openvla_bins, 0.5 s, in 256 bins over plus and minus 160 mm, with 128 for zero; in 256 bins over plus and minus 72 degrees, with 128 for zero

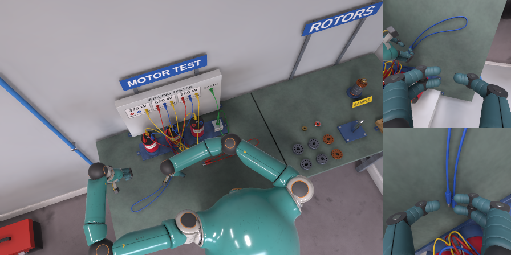R -91 229 1584, 6 21 98, -91 -38 14, 23, tips 0 -20 129, 12 19 131, -12 19 130. L -317 236 1408, 21 27 94, -92 38 10, 21, tips 0 20 129, 12 -19 130, -12 -19 130. Base. Camera 1548, -5 -43 -90

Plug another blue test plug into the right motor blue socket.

129 135 139 128 128 128 46 128 128 128 128 128 128 128 128 128 128 128 128 128 128 128 44 128 128 128 128 128 128 128 128 128 128 128 128
